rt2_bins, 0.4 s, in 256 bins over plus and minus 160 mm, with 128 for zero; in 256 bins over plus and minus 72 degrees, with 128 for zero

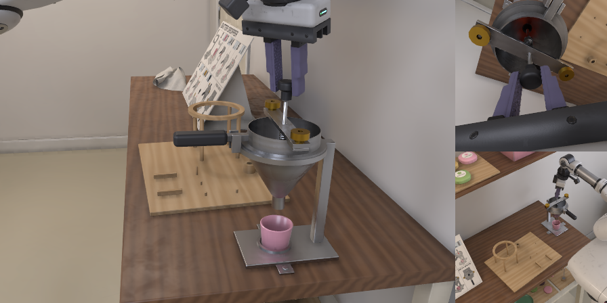R 766 -250 281, 16 14 -98, -64 77 0, 26. Camera 554 -842 429, 19 90 -38, 98 -20 2

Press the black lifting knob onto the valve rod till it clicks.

0 128 128 118 128 128 128 254
